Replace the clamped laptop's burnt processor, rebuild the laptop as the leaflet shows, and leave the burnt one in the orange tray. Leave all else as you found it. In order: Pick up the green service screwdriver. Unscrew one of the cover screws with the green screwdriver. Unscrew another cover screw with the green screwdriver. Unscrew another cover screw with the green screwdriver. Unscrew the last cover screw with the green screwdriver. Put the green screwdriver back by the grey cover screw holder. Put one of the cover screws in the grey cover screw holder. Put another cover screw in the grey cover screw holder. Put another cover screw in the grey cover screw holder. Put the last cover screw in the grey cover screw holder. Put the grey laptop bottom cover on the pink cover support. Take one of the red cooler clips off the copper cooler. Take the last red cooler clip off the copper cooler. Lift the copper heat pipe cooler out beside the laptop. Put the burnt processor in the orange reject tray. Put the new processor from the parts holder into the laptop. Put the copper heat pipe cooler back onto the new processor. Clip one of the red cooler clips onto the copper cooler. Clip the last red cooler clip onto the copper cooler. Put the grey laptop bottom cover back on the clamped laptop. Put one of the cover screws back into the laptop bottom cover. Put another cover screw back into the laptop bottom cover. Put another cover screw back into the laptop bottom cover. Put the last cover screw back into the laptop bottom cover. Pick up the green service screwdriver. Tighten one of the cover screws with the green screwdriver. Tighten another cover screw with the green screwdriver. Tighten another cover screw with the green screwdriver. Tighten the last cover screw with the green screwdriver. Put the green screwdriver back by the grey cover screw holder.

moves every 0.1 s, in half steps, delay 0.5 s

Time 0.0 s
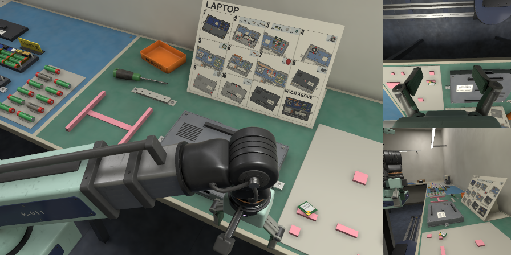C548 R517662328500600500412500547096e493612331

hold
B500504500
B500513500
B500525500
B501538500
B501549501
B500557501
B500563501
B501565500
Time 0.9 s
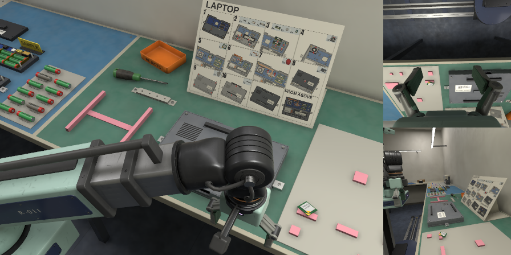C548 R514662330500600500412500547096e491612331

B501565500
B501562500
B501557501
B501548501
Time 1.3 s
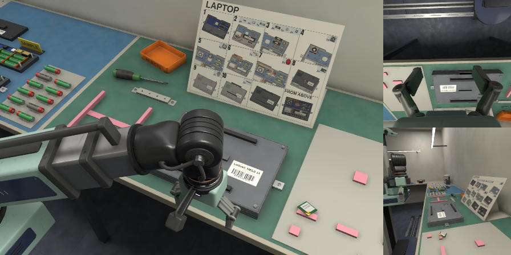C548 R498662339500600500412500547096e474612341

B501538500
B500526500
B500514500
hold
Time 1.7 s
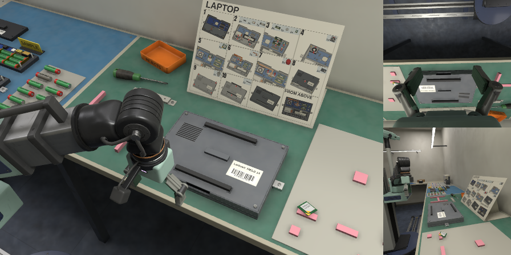C548 R471662354500600500412500547096e450612354

hold
hold
hold
hold
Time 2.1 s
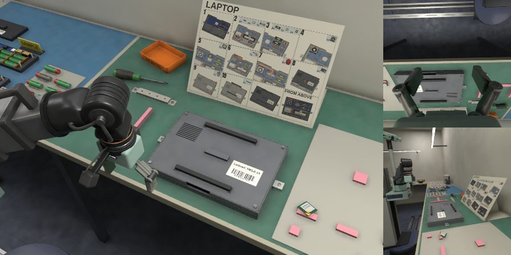C548 R459662361500600500412500547096e435612363

hold
R492506536497488497500
R483512573492474492500
R473520617489458489500
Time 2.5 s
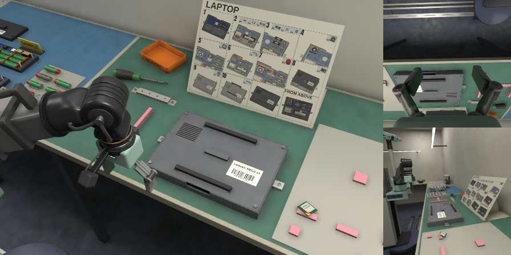C548 R459662361500600500412500547096e435612363

R467524640486450486500
R464526654485444483500
R461528659485442483500
R463528662485442483500
R463528662485442483500
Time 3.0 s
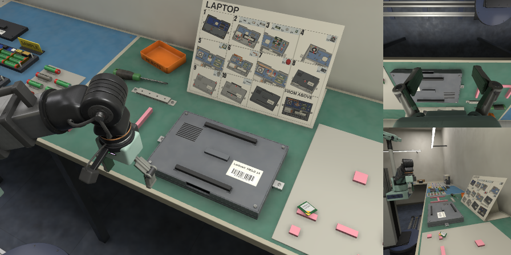C548 R458663365501600499409502542096e433613367

R462526664485442483500
R462526664485442485500
R462526664482442486500
R462528664480442485500
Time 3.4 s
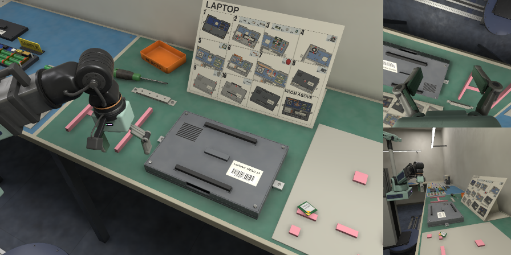C548 R452666388511599492402512515096e423617388

R462528664478444486500
R462528664477444488460
R462526664474446489460
R462526664472446488460
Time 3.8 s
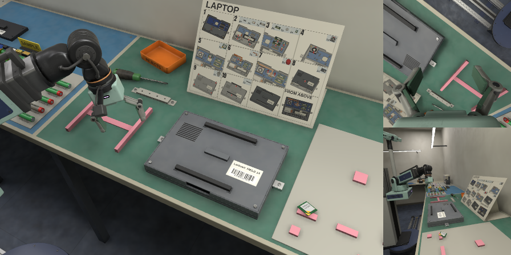C548 R447671413522597489404520483096e412622410

R462526664470446488462
R462528664468446489500
R462526664468448489500
R462528664468448489500
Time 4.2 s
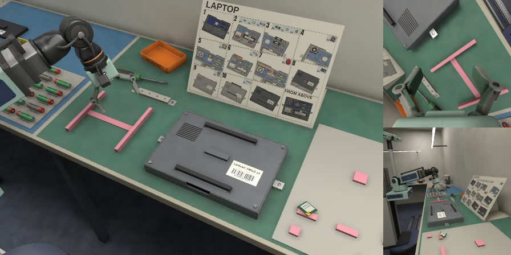C548 R441675438533593485415523452095e402626431

R463526662470448489500
R464530654470450489500
R472538625475460492500
R479546591483472495500
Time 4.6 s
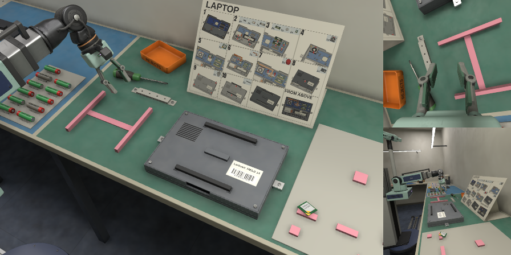C548 R435679464544588482434518427042e394632455

R487538551490484498500
R494524526
hold
hold
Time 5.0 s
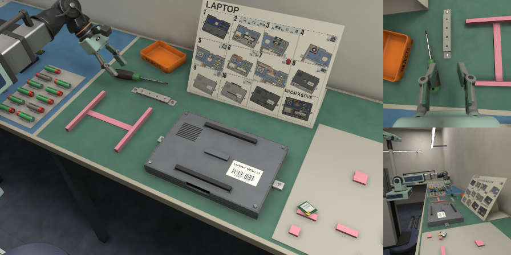C548 R429683489554582481458506410042e386638478

R500502500
hold
hold
hold
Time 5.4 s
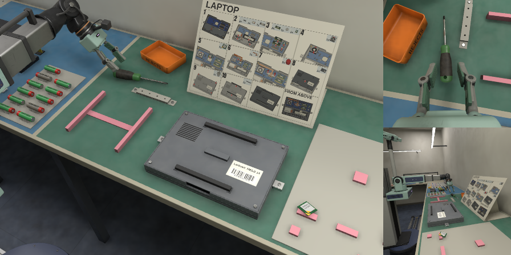C548 R427689500559579481469500405042e383644489

hold
R501500498
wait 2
R507520499
R512538498500498500500
R516552498
R517550496
R514544497
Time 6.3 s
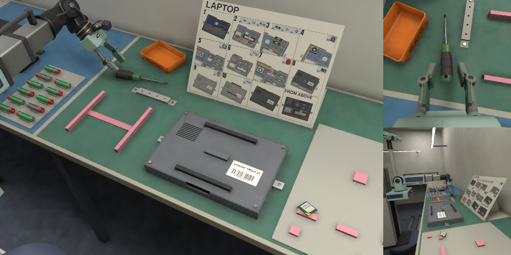C548 R427690500558579481470500405042e383645489

R512534496
R508522497
R505514498
hold
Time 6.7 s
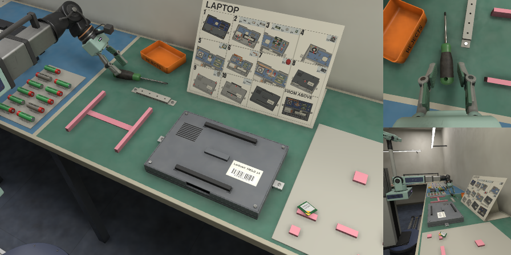C548 R428694500559579481470500404042e384648488

hold
R500500500
R500500500500500500484
hold
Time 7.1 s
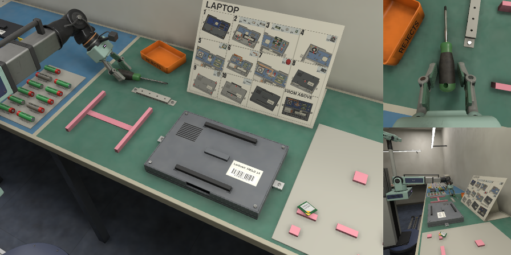C548 R430700500559579482471500404042e385653488

hold
hold
hold
hold
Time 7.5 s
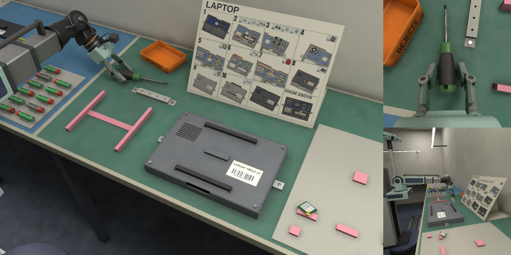C548 R430701499559579482471500404042e386654488

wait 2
R499470497500500500505
R499440491502500501500
R500422459505504509500
R502422423508506516500
R501434388511508526500
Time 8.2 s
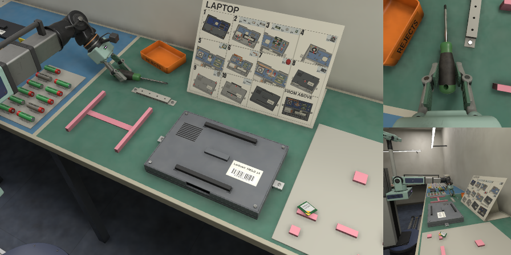C548 R430701500559579482471500404032e386654488

R501444368513510531500
R501452357514510534500
R503456354514512534500
R502458351514512534500
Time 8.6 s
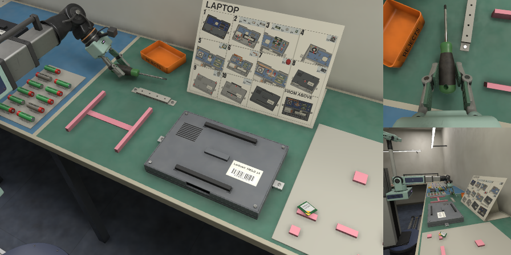C548 R430693497557580482470500405032e386648486

R502458351514512534500
R502458351514510534500
R501458353514510534500
R501458353514512534500
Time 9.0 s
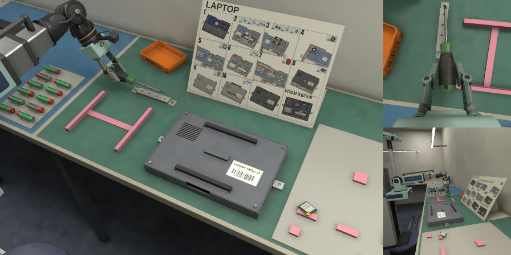C548 R431684477541590486465502406032e392636467

R502460356514512534500
R510474368511510531500
R522492386509508525500
R536504415
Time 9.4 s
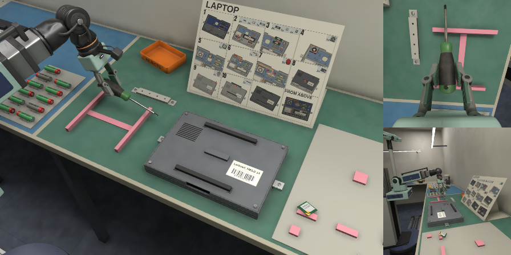C548 R431677453523597492459502409032e399627444

R547504439
R555490456
R559472464500500500500
R562460465
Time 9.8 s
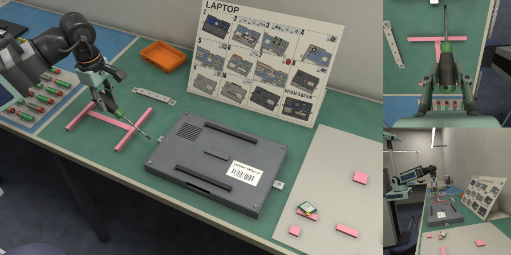C548 R432672431505600498453501412032e407621422

R564458466
R564462466
R567466465
R567472463
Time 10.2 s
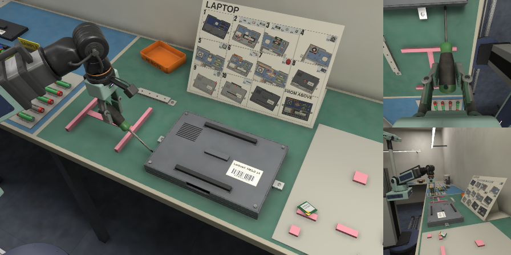C548 R439672422499600500452500412032e416621412

R565478464
R560486466
R554490470
R540494478
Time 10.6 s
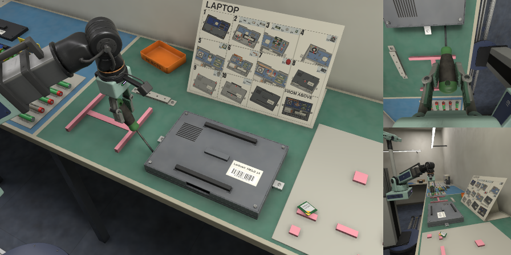C548 R448666416500600501452500412031e425616408

hold
R511498494499500497500
hold
hold
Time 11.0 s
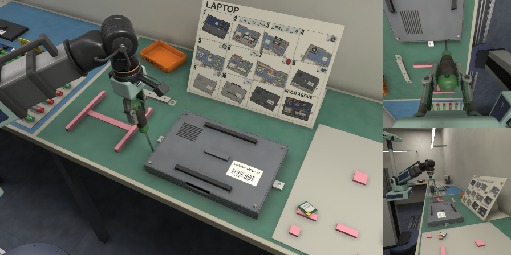C548 R457662411500600501452500412031e434612404

R500500500499500497490
hold
hold
hold
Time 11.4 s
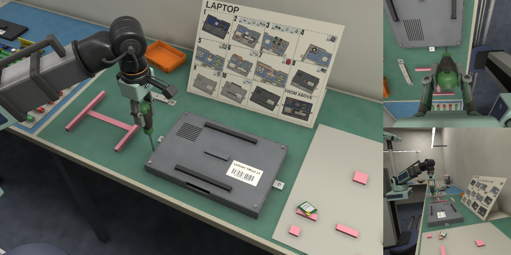C548 R462662409500600501452500412031e439612402

hold
hold
R500472500
R497448501
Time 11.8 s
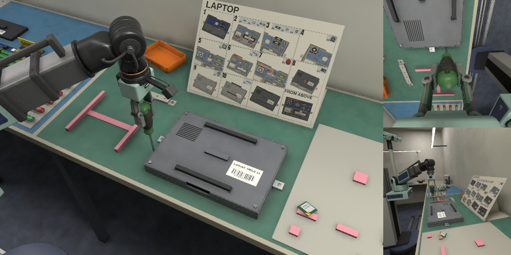C548 R462662409500600500452500412031e439612402

R495430502
R495432502
R495450502
hold
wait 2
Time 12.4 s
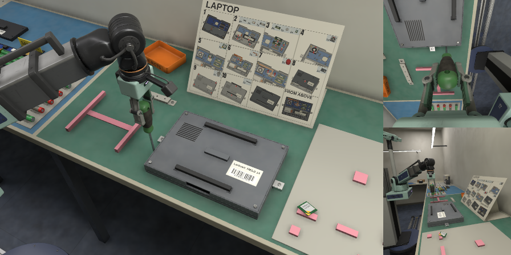C548 R462659409500600500452500412031e439609402

hold
R500500500499546502500
R500500500499590502500
R501500498501628503500
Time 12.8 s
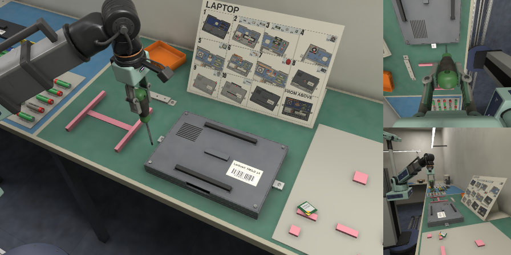C548 R462650409501600500452501412031e438602403

R500502496500644500500
R500502494500650500500
R500502494500652500500
R501502492500652500500
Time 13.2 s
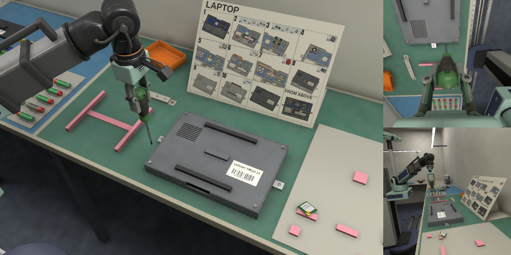C548 R461650409501600500449500414031e438601403

R502504490500654500500
R503502488500654500500
R504502486500654500500
R504500484500654500500
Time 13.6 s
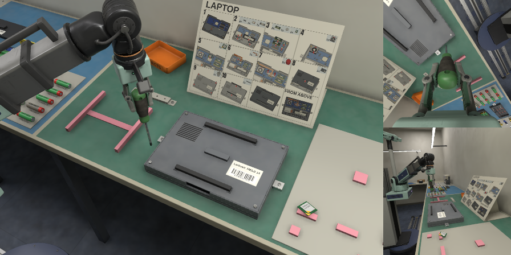C548 R461650409500600500409500459031e439602402

R505500483500652500500
R505500483500652500500
R503500482500652500500
R503500482500654500500
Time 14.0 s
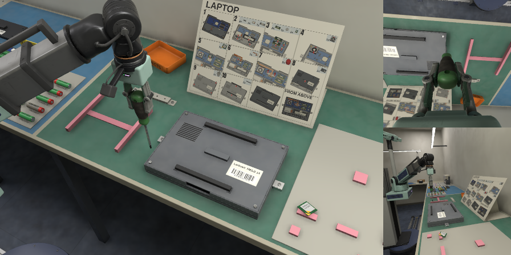C548 R462650407500600500408500538031e439602401

R501500481500654500500
R501500481500654500500
R500500480500654500500
R500498480500654500500
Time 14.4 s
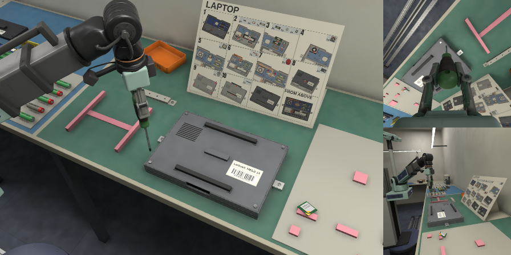C548 R462651405500600500475500597031e439602399

R499500482500654500500
R498502484500652500500
R495504485500652500500
R495508487500652500500
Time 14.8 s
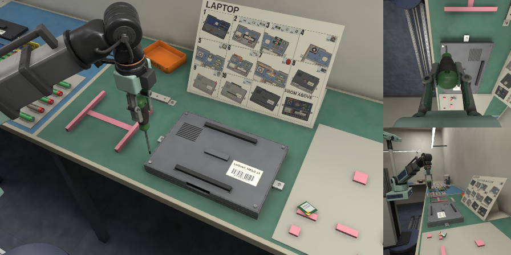C548 R463651402500600500553500585031e440602397

R496512490500646500500
R497510492500608500500
R498506495500564500500
R499502497
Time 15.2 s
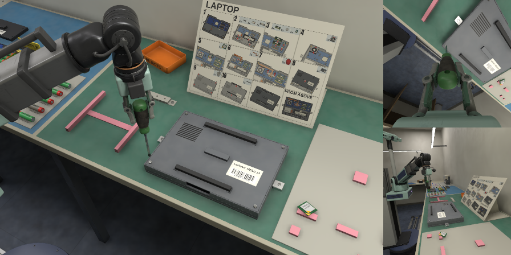C548 R463651399500600500596500528031e440602394

hold
hold
hold
R500512500
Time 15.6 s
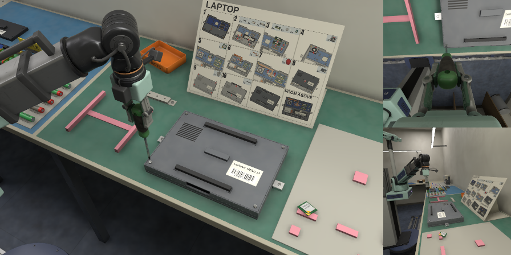C548 R462652397500600500584500446031e439604393

R500522500500494500500
R502522501500452500500
R504512502500404500500
R503508503500364500500
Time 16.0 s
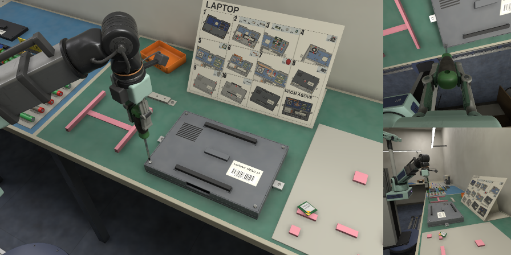C548 R462653397500600500577500436031e439604393

R505506504500342500500
R502506505500334500500
R502506505500332500500
R500506506500332500500
